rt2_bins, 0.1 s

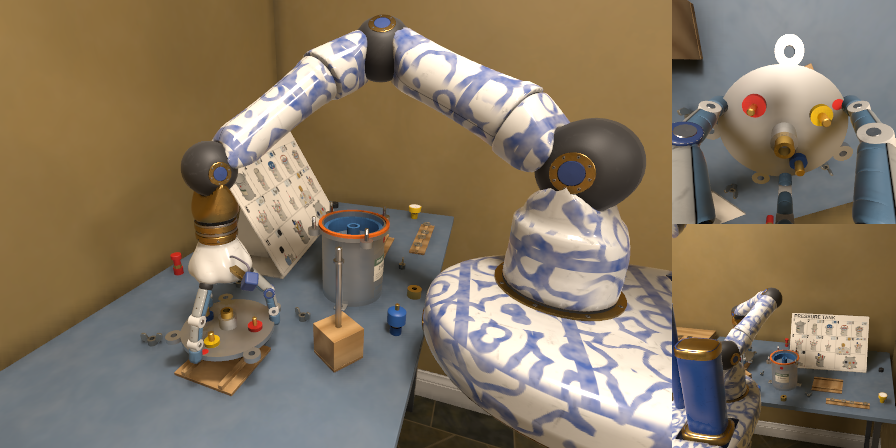R 530 105 72, 1 1 -100, 87 50 1, 131, tips 0 -74 147, 66 40 148, -59 36 147. Base. Camera 201 533 453, 30 -88 -38, -95 -32 0

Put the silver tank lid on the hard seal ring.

0 122 116 147 128 128 145 47 128 128 128 128 128 128 128 128 128 128 128 128
